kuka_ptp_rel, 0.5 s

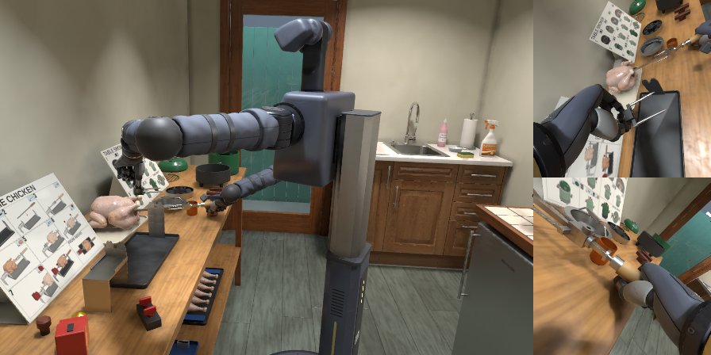R joints 38 21 -82 93 -12 -100 110, 507 -117 7, 27 -17 -95, 75 -58 32, 0, tips 41 77 94, 20 40 66, 7 38 66, -10 34 61, -20 33 60. L joints 95 77 -102 115 83 -47 10, 501 303 240, 0 -1 -100, -86 51 0, 7, tips 15 -31 124, 15 -61 125, 7 -45 63, -10 -43 56, -22 -42 51. Torso joints 818. Base. Camera -395 1115 613, 45 -85 -27, -88 -48 4

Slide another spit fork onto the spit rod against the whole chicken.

R: PTP_REL {A1 4.77, A2 -11.34, A3 1.15, A4 -16.70, A5 2.45, A6 5.23, A7 -1.64}
L: PTP_REL {A1 0.09, A2 0.03, A3 0.05, A4 0.14, A5 -0.05, A6 -0.13, A7 0.13}
L: GRIP(0.0)
